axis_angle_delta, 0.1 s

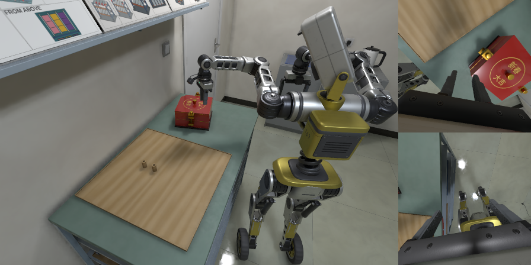R 274 52 1153, 0 0 -100, 0 -100 0, 110. L 267 507 1100, 0 0 -100, 92 40 0, 36. Base. Camera -727 479 1664, 78 4 -62, 6 -100 2

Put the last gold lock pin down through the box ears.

done
